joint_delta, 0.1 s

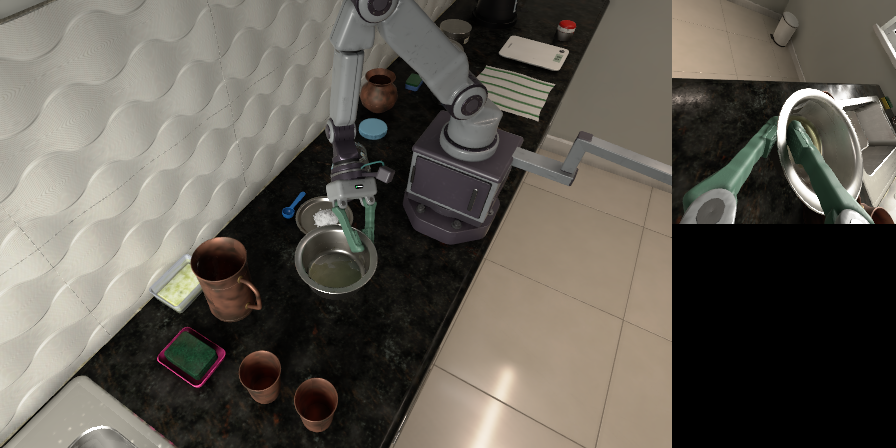R joints 39 38 137 93 52 -19, 355 -67 1035, 56 56 -61, 82 -47 32, 6. Camera 814 155 1690, -55 -34 -76, -52 85 1

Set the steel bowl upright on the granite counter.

R468580529550527352494
